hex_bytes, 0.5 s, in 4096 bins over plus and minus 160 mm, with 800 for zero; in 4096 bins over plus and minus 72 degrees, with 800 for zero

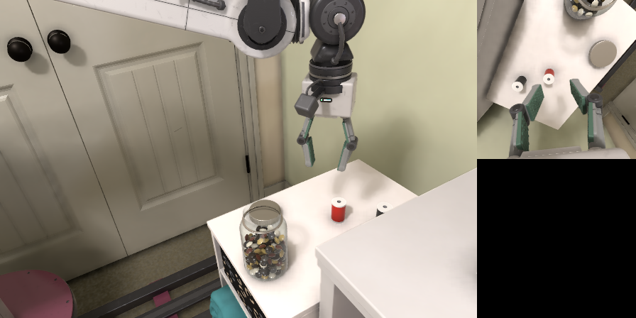R 122 352 522, 0 100 0, -92 0 38, 44. Camera 509, -5 54 84, 99 10 0

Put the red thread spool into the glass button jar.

74F75EAE67FF7FC760A77
